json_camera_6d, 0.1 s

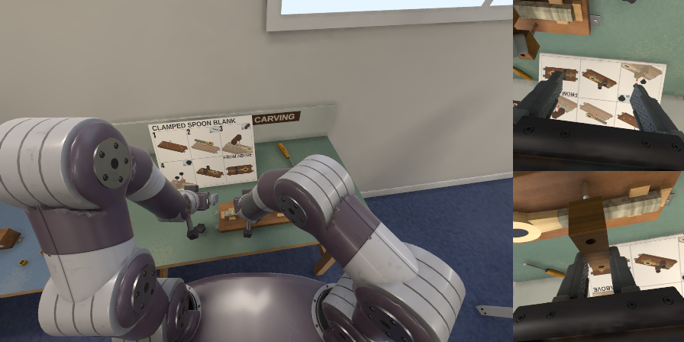R -34 110 760, -9 4 100, -99 13 -9, 31. L -189 91 686, 0 3 100, -100 0 0, 94. Base. Head 0 50. Camera 767, 0 -64 -77
{"right": {"position": [-0.034, 0.110, 0.760], "rotation": [0.131, 0.991, -0.032, -0.987, 0.127, -0.093], "gripper": 0.031}, "left": {"position": [-0.189, 0.091, 0.686], "rotation": [0.003, 0.999, -0.032, -1.000, 0.003, 0.001], "gripper": 0.094}, "base": [0.000, 0.000, 0.000], "head": [-0.001, 0.872]}

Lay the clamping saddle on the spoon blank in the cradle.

{"right": {"position": [-0.034, 0.112, 0.761], "rotation": [0.132, 0.991, -0.038, -0.987, 0.127, -0.095], "gripper": 0.021}, "left": {"position": [-0.190, 0.091, 0.686], "rotation": [0.002, 0.999, -0.032, -1.000, 0.002, 0.001], "gripper": 0.094}, "base": [0.000, 0.000, 0.000], "head": [-0.003, 0.871]}
